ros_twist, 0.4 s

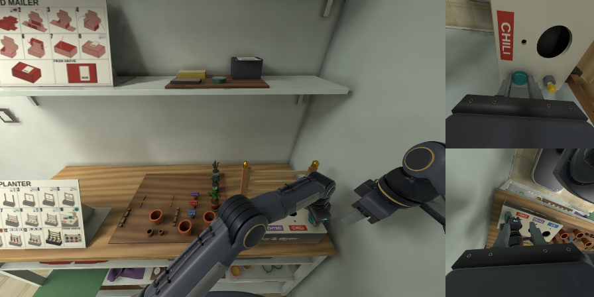R 274 -359 332, 15 7 -99, -43 90 0, 41. L 382 -381 122, 0 -26 -97, 100 0 0, 32. Base. Camera 59 -4 720, 81 -1 -59, -1 -100 0

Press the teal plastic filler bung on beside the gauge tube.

right_twist: {linear: {x: -0.001, y: 0.001, z: 0.000}, angular: {x: 0.00, y: 0.00, z: 0.00}}
right_gripper: {position: 0.041}
left_twist: {linear: {x: 0.000, y: 0.001, z: 0.000}, angular: {x: 0.02, y: 0.00, z: 0.00}}
left_gripper: {position: 0.050}
cmd_vel: {linear: {x: 0.000, y: 0.000}, angular: {z: 0.000}}
